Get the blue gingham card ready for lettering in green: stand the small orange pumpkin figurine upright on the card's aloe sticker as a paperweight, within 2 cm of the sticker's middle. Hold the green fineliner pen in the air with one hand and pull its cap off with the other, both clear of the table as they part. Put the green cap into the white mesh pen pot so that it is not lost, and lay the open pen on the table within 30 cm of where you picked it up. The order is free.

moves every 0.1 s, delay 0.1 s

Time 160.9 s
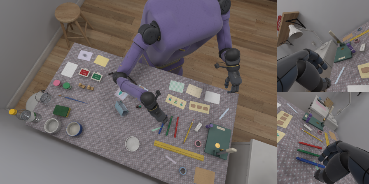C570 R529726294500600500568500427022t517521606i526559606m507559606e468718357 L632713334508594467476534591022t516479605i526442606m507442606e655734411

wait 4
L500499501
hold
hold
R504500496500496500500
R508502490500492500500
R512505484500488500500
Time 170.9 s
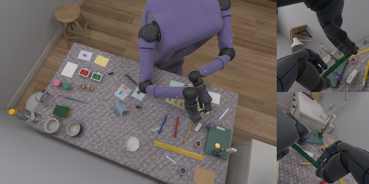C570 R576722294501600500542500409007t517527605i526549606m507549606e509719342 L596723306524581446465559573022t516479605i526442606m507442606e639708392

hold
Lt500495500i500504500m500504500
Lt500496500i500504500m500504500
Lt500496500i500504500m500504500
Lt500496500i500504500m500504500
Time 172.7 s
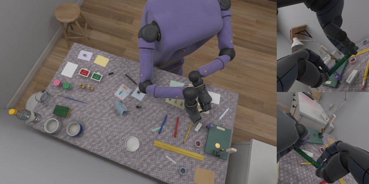C570 R576722294501600500542500409007t517527605i526549606m507549606e509719342 L596723306524581446465559573008t517470605i526447606m507447606e639708392

Lt500505500i500497500m500497500
hold
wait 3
L500499502
L500500502499499501500e501496499
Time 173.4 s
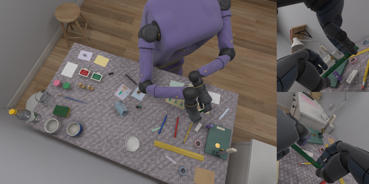C570 R576722294501600500542500409007t517527605i526549606m507549606e509719342 L596723306524581446465559573020t516477605i526442607m507442607e639709392

hold
hold
hold
Lt500495500i500505500m500505500
hold
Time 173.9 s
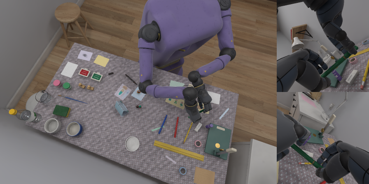C570 R576722294501600500542500409007t517527605i526549606m507549606e509719342 L596724306524581446464559572018t517477605i526443607m507443607e639707391

Li500505500m500505500
Lt500496500i500505500m500505500
Lt500496500i500505500m500505500
Li500505500m500505500
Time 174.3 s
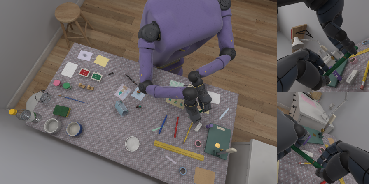C570 R576722294501600500542500409007t517527605i526549606m507549606e509719342 L596724306524581446464559572006t517471605i526450607m507450607e639707391

Lt500496500i500505500m500505500
Lt500496500i500500499m500505500
Lt500496500i500499500
Lt500496500
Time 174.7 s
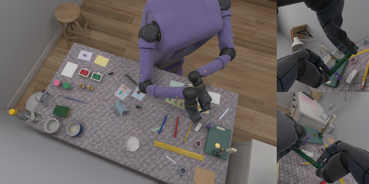C570 R576722294501600500542500409007t517527605i526549606m507549606e509719342 L596724306524581446464559572000t517467606i526454607m507454607e639707391

Lt500496498i500504498m500503499
Lt501491496i500508496m500505498
Lt502487495i500511495m500507498
Lm500505498
hold
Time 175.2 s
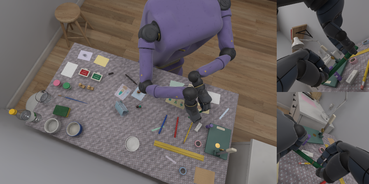C570 R576722294501600500542500409007t517527605i526549606m507549606e509719342 L596724306524581446464559572000t517463604i526457606m507457606e639707391

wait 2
Lt501495497i500503497m500499499
Lt500506500i500493500m500491501
Lt500513501i500486501m500491500
Lt500514502i500487501m500489501
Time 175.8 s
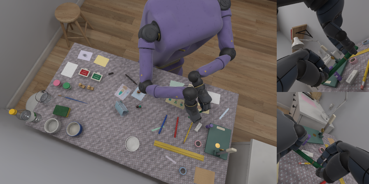C570 R576722294501600500542500409007t517527605i526549606m507549606e509719342 L596724306524581446464559572000t517465604i526453606m507453606e639707391

Lt500510501m500492500
hold
Lm500498500
hold
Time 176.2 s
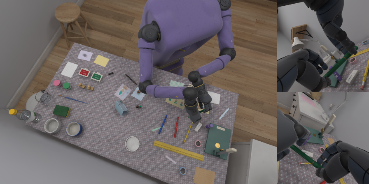C570 R576722294501600500542500409007t517527605i526549606m507549606e509719342 L596724306524581446464559572020t517477606i526442606m507442606e639707391

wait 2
L501500501499500502500
L501501501498501504500e505499500
L501502502498501505500
L501501502498501504500e504497500
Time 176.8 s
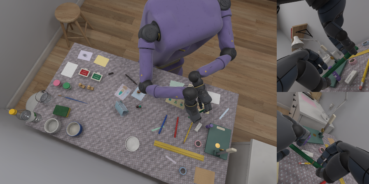C570 R576722294501600500542500409007t517527605i526549606m507549606e509719342 L596725306519581444462559571020t517478606i526442606m507442606e641707391

hold
L500498501
hold
Lt500495500i500505500m500505500
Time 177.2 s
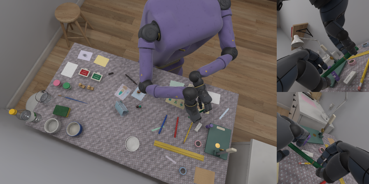C570 R576722294501600500542500409007t517527605i526549606m507549606e509719342 L596725306518580443462559571020t517478606i526442606m507442606e642707392

hold
Lt500495500i500505500m500505500
Lt500496500i500505500m500505500
Lt500496500i500505500m500505500
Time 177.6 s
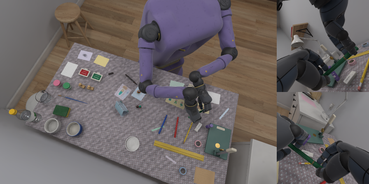C570 R576722294501600500542500409007t517527605i526549606m507549606e509719342 L596725306518580443462559571009t517472606i526448606m507448606e642707392

Lt500496500i500505500m500505500
Lt500496500i500505500m500505500
Lt500496500i500505500m500505500
Lt499495500
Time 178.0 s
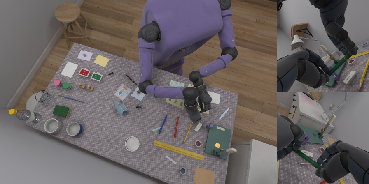C570 R576722294501600500542500409007t517527605i526549606m507549606e509719342 L596725306518580443462559571000t517468606i526454607m507454607e642707392

Lt500497499i500502499m500501499
Lt500492497i500506497m500503498
Lt501486495i500509496m500505498
Lt501486494i500510495m500506498
hold
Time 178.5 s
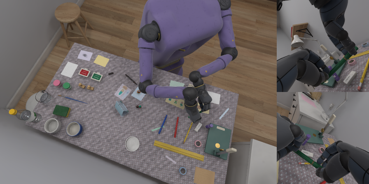C570 R576722294501600500542500409006t517527605i526549606m507549606e509719342 L596725306518580443462559571000t517464605i526457606m507457606e642707392

hold
Lt501490496i500506496m500502498
Lt501500499i500497499m500495500
Lt500511501i500487501m500488501
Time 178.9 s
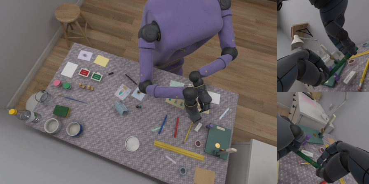C570 R576722294501600500542500409006t517527605i526549606m507549606e509719342 L596725306518580443462559571000t517463604i526456606m507456606e642707392

Lt500515501i500485501m500490500
Lm500488501
Lm500494500
hold
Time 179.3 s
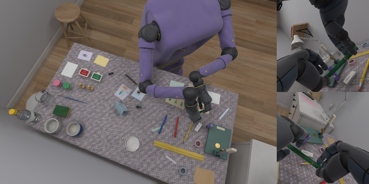C570 R576722294501600500542500409006t517527605i526549606m507549606e509719342 L596725306518580443462559571020t517478605i526442607m507442607e642707392

hold
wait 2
L501502500499500502500
L502505498498500504500
L503505497498500505500e503503501
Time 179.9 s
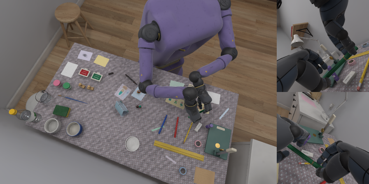C570 R576722294501600500542500409006t517527605i526549606m507549606e509719342 L596727305515580442460559570022t517478605i526441606m507441606e642708392

L503503498498500505500e503499500
L502501499
hold
L500499501499500500500
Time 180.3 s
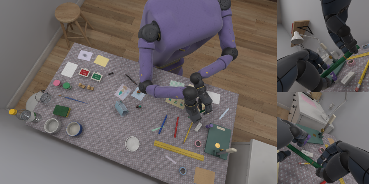C570 R576721294501600500542500409006t517527605i526549606m507549606e509719342 L597728304512580441457558570022t517478605i526441606m507441606e643707392

Lt500495500i500505500m500505500
hold
L500498502i500505500m500505500
Lt500496500i500505500m500505500
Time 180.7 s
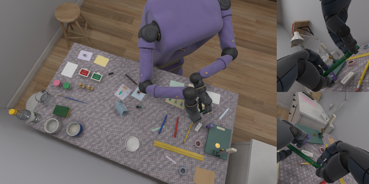C570 R576722294501600500542500409006t517527605i526549606m507549606e509719342 L596728304512579440457558569013t517474605i526446606m507446606e643708392

Lt500496500i500505500m500505500
Lt500496500i500505500m500505500
Lt500501500i500505500m500500499
Lt500496499i500502499m500501499
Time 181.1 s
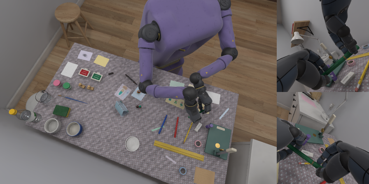C570 R576722294501600500542500409006t517527605i526549606m507549606e509719342 L596728304512579440457558569008t517473606i526450607m507450607e643708392

Lt501490496i500505497m500503498
Lt501484495i500509496m500504498
Lt501485495i500509496m500505498
hold
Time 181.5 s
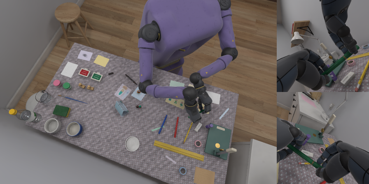C570 R576722294501600500542500409008t517527605i526550607m507550607e509719342 L596728304512579440457558569005t517471605i526450606m507450606e643708392

hold
Rt501504499i500497499m500499500
Rt501500500i500501500m500501500 Li500509496
Rt500498500i500502500m500502500
Rt500496500i500504500m500504500
hold
Rt500499500i500504500m500504500
Ri500503500m500503500
hold
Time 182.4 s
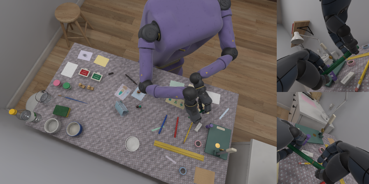C570 R576722294501600500542500409016t517524605i526555607m507555607e509719342 L596728304512579440457558569005t517471605i526450606m507450606e643708392

R501499501499500502500
R501499502497501506500i500501500m500501500
R502500502496501509500
R502500502495500510500
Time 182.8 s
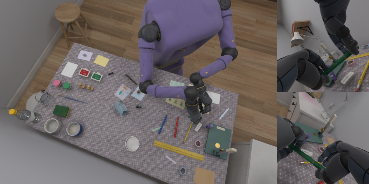C570 R576722294493600497541500409017t517524605i526556607m507556607e511718341 L596728304512579440457558569005t517471605i526450606m507450606e643708392

R501499502496500508500
hold
hold
hold
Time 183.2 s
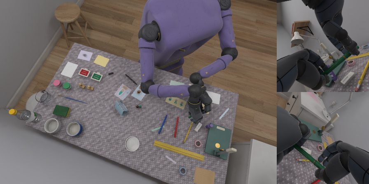C570 R576722294486599494541500409017t517524605i526557607m507557607e512717341 L596728304512579440457558569005t517471605i526450606m507450606e643708392

Rt500504501i500494500m500494500
hold
Rt500505500i500494500m500494500
Rt500504500i500494500m500494500
Rt500505499i500497499m500498499
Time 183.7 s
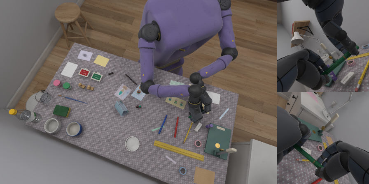C570 R576722294486599494541500409009t517526606i526551607m507551607e512717341 L596728304512579440457558569005t517471605i526450606m507450606e643708392

Rt501511497i500495497m500497498
Rt501517494i500492495m500496497
Rt501517494i500490495m500495497
Ri500489495m500494497
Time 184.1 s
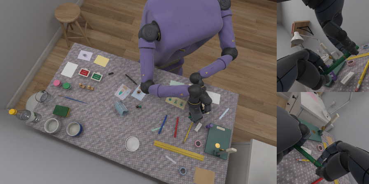C570 R576722294486599494541500409006t517529606i526551606m507551606e512717341 L596728304512579440457558569005t517471605i526450606m507450606e643708392

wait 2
Rm500494498 Lt501493498i500505498m500503499
Lt500499500i500499500m500499500
Lt500502500i500498500m500498500
Lt500504500i500496500m500496500
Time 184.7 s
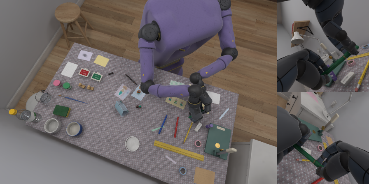C570 R576722294486599494541500409006t517529606i526551606m507551606e512717341 L596728304512579440457558569007t517472605i526449607m507449607e643708392

hold
Li500497500m500497500
hold
hold
Li500499500m500499500
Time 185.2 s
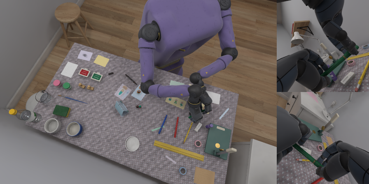C570 R576722294486599494541500409006t517529606i526551607m507551607e512717341 L596728304512579440457558569015t517475605i526444607m507444607e643708392

L500497502
Lt500496500i500505500m500505500
L500497502
Lt500496500i500505500m500505500
Lt500498500i500505500m500505500
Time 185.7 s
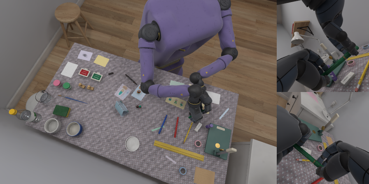C570 R576722294486599494541500409006t517529606i526551607m507551607e512717341 L596728305512579440457558569009t517473605i526448607m507448607e643708392

Li500502499m500501499
Lt501492498i500505498m500502499
Lt501486496i500508496m500504498
Lt501485495i500509496
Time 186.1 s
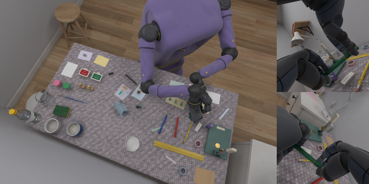C570 R576722294486599494541500409006t517529606i526551607m507551607e512717341 L596728305512579440457558569006t517471605i526450607m507450607e643708392

Lt501485495i500511495m500506498
hold
hold
R500498501t502520492i500486493m500491496 Lt502481493i500513494m500508497
R499498500t503521492i500485493 Lt502480492i500514493
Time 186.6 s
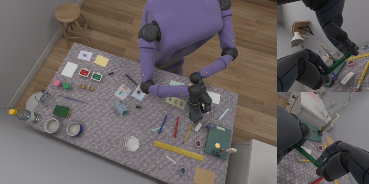C570 R576722294486599494541500409006t517529606i526551607m507551607e512717341 L596728305512579440457558569005t517471605i526450607m507450607e643708392

R496498499
R494498498
R491497497
R489496495
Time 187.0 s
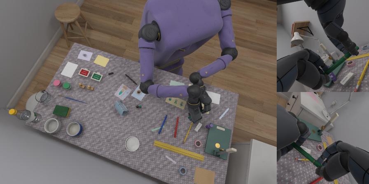C570 R574722293486599494541500409006t517529606i526550606m507550606e510717341 L596727305512579440457558569005t517471605i526450607m507450607e642708392

R487496495
R485496494
R486497495
R489497496
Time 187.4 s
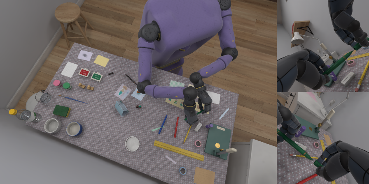C570 R568721290486599494541500409006t517529606i526550606m507550606e506716341 L596728305512579440457558569005t517471605i526450607m507450607e643708392

R494497498
hold
hold
R491494497
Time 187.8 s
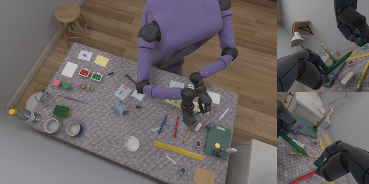C570 R566721289486599494541500409006t517529606i526550606m507550606e505716341 L596728305512579440457558569005t517471605i526450607m507450607e643708392

R480489492 L500499501500501500500
R466489487499500499500 L498499501502504499500
R457492483499500497500 L496501501504507499500
R452496482499500496500 L493502500506511498500
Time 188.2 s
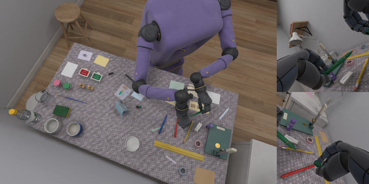C570 R553717283488599493541498409006t517529606i526550606m507550606e495714342 L595728305510581442462557573005t517471605i526450607m507450607e644707392

R452497481499499496500 L490503499508514497500
R451497481499499497500 L490503499509515497500e506491498
R451497481499500497500 L490504499509516497500e506490498
R452498482499500496500 L491504499509516497500
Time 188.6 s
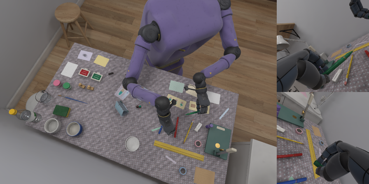C570 R532717275493599491542495409006t517529606i526550606m507550606e482713346 L591731304502588452482548586005t517471605i526450607m507450607e646704392

R452497482498500496500 L491503499509516498500
R451497481498500496500 L491503500509516498500
R451497481499500496500 L491504500509515497500
R452498481499500497500 L491504499508515497500
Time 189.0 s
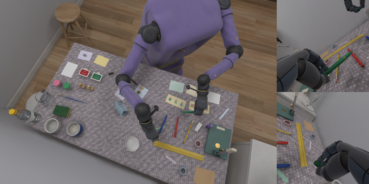C570 R511716266500599490542491410006t517529606i526550606m507550606e473711350 L586733304496593465505536593005t517471605i526450607m507450607e647701391

R452497482498500497500 L492504499508516497500
R456498484498500496500t501521492 L493504500509516497500
R463501486499500497500 L492504500509515497500e488489496
R475506491499500498500 L488509500506512498500e483496496
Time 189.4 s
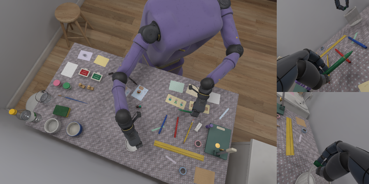C570 R492717258505599488541487410006t517529606i526550606m507550607e470707350 L582736303494597478528523593005t517470605i526450607m507450607e643697389

R486508496 L484513499504507499500e478502497
R495506499 L485515500502503500500
R499501501 L489512501
L496507502
